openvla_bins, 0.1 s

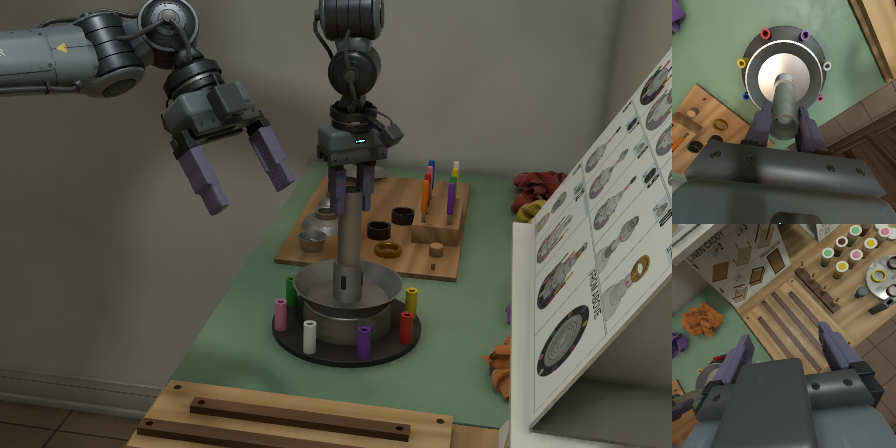R -99 -40 1016, 47 88 -8, -65 28 -70, 94. L 22 -32 1356, -3 92 39, -89 15 -42, 35. Camera 1561, 2 -92 -39

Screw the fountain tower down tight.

128 128 128 128 128 128 255 128 128 128 128 169 145 84
